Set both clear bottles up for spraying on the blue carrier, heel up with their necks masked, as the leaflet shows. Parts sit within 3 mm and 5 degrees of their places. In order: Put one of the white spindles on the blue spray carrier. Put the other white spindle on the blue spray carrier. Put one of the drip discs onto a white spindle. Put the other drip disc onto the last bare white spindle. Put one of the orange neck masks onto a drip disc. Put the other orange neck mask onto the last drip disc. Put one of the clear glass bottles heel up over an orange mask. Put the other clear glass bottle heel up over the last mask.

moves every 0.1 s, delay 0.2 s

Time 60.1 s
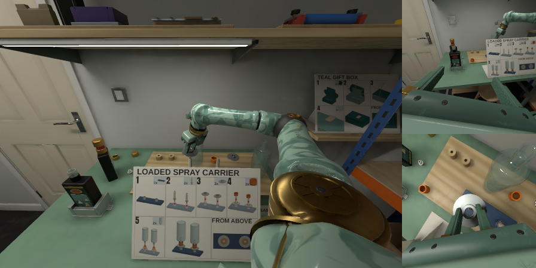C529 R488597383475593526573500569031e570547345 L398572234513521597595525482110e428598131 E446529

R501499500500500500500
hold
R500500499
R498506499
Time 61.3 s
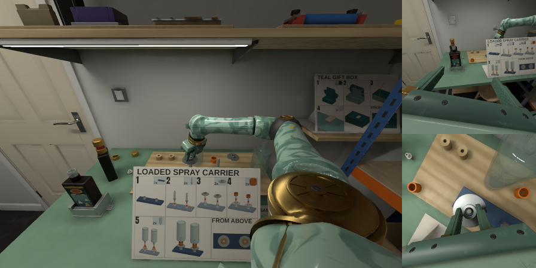C529 R487609383477594525574500568031e568550346 L398572234513521597595525482110e428598131 E446529

R501521500
R500522499
R500521499
R500519500
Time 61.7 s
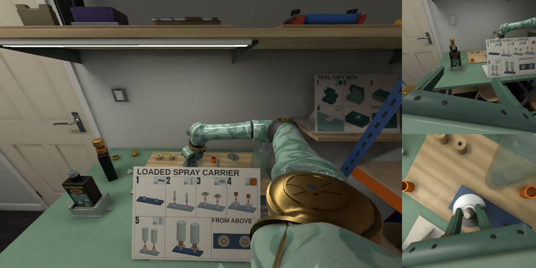C529 R487618384477594525574500567031e567552346 L398572234513521597595525482110e428598131 E446529

R500517500
R500513499e495500502
R500508499
R500503500
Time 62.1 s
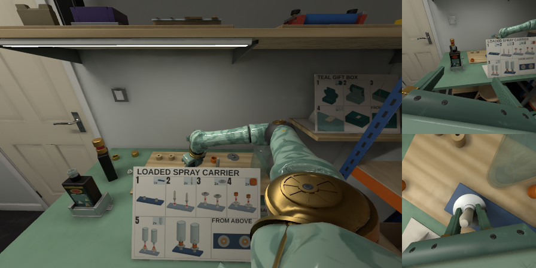C529 R487626383477594525574500568031e565554347 L398572234513521597595525482110e428598131 E446529

hold
R501502499499500500500
hold
hold
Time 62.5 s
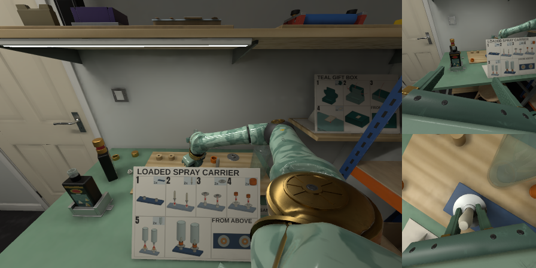C529 R487627384477594526574500568031e564553347 L398572234513521597595525482110e428598131 E446529

R500500500500500500500
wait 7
R500499500500500500523
R500500500
hold
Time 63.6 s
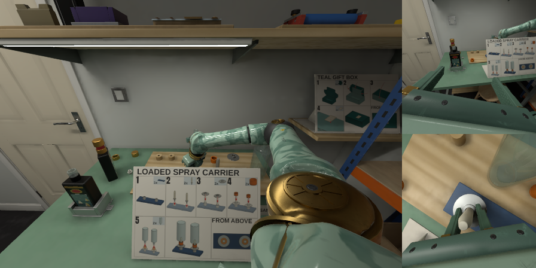C529 R487627384477594526574500568031e564553347 L398572234513521597595525482110e428598131 E446529

hold
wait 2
R503485498
R505470496
R507457495499500501500
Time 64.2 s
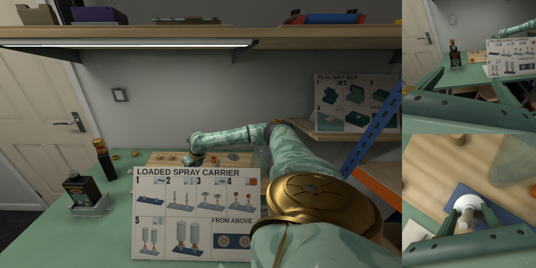C529 R487627384477594525574500568054e564553347 L398572234513521597595525482110e428598131 E446529

R508449494
R510445495498500502500
R514445496497502504500
R524451499494509507500
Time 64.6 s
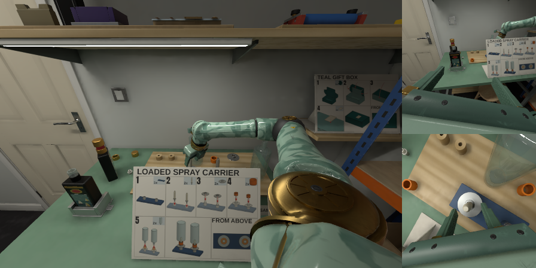C529 R489611382476594525574501567054e570549345 L398572234513521597595525482110e428598131 E446529

R533459503492516509500
R542475512492520507500
R548489521493521504500
R550499527495521501500e519500485
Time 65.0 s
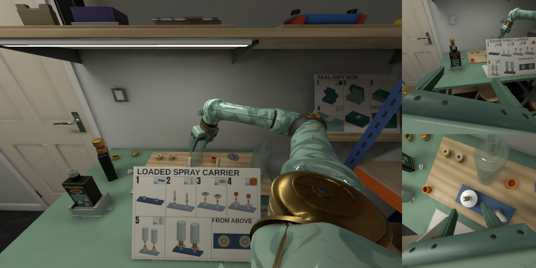C529 R499590381469593522581514557054e581545339 L398572234513521597595525482110e428598131 E446529

R550504529497521499500
R550508531500523496500
R550512532502525493500
R547517534505529490500
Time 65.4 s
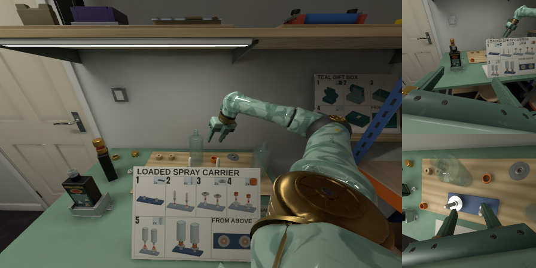C529 R520588391473593524594520528054e589544332 L398572234513521597595525482110e428598131 E446529

R543523535508531488500
R534532534509527489500
R526540531508521492500
R520546528507516495500
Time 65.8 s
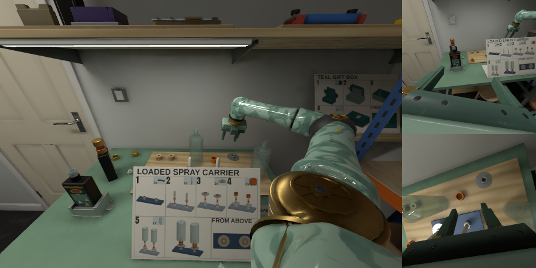C529 R541595406498593536599507487054e589543332 L398572234513521597595525482110e428598131 E446529

R516548525506511496500
R513548522504508497500
R510546520503506499500
R507539516503504500500
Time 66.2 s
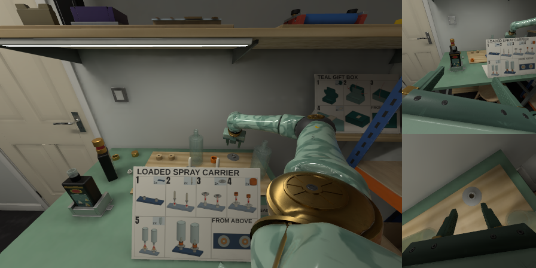C529 R551614418517589543593500463054e582546338 L398572234513521597595525482110e428598131 E446529

R505529512
R502515506
R500505501501500500500
hold
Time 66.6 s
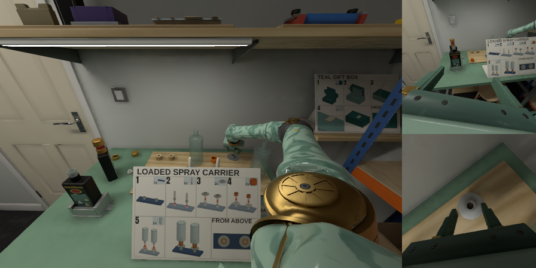C529 R555630425521587544590500457054e574552343 L398572234513521597595525482110e428598131 E446529

hold
R500500500
hold
R501505501500500499500
R503514504500500498500
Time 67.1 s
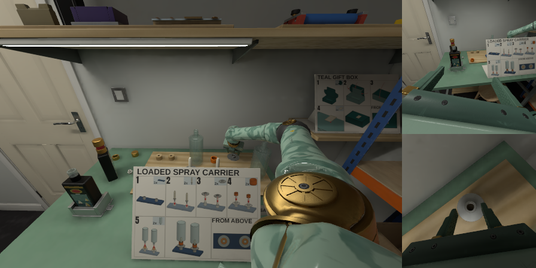C529 R555631426521587545590500457054e573552343 L398572234513521597595525482110e428598131 E446529

R504518505
R503516505
R502509503e492503504
R501503501
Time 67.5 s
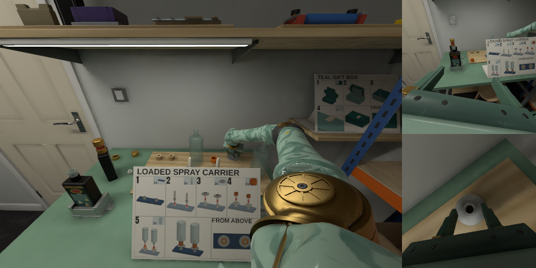C529 R556636427523586545590499457054e570555344 L398572234513521597595525482110e428598131 E446529

hold
hold
R500500500500500499469
hold
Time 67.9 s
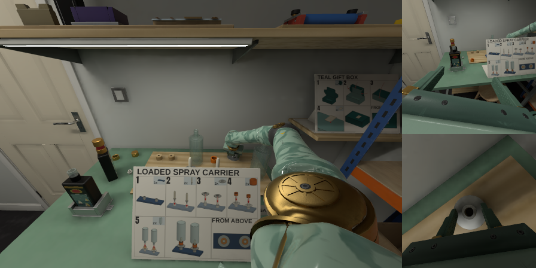C529 R557639428523586545590499457054e568556345 L398572234513521597595525482110e428598131 E446529

hold
hold
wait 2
R496486499499495501490
R491472498498489501500
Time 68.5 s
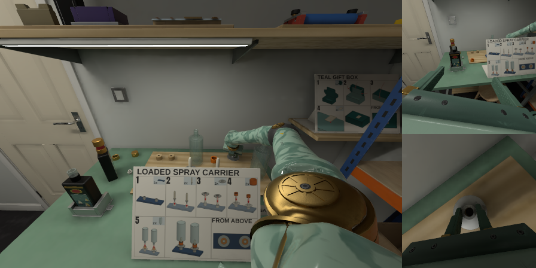C529 R557639428523586545590498457031e568556346 L398572234513521597595525482110e428598131 E446529

R488462493496481500500
R484457489496474499500
R484455485497471499500
R485457480497470498500
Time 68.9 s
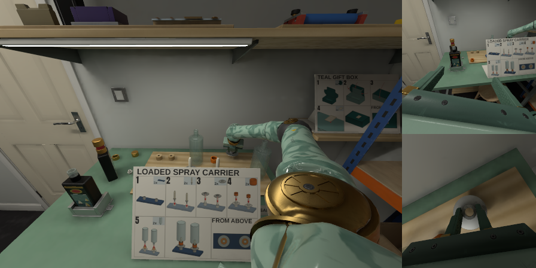C529 R552627426514588545597497477031e574551343 L398572234513521597595525482110e428598131 E446529

R486460475498470498500
R485464471499470498500
R484467466499469498500e523495480
R484470463499470498500
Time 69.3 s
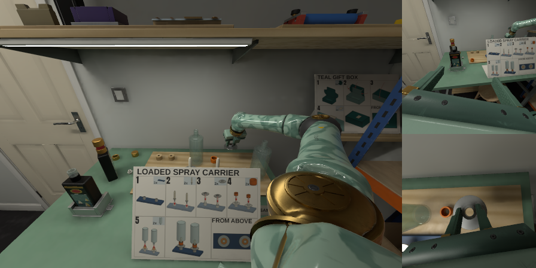C529 R545609417496590544598494521031e585545335 L398572234513521597595525482110e428598131 E446529

R482476463499470499500
R480484463499470500500
R477493462499469502500
R474501463498470504500
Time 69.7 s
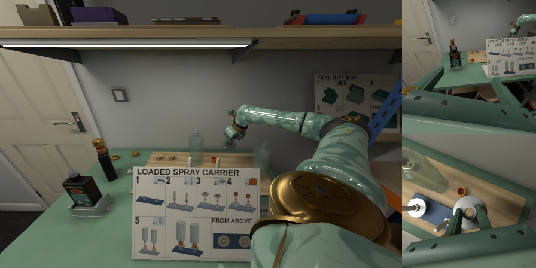C529 R537598402479590538579492561031e594543327 L398572234513521597595525482110e428598131 E446529

R474506466497472505500e503505496
R476508471498475506500e502508498
R481507478499481506500
R487504486500486505500
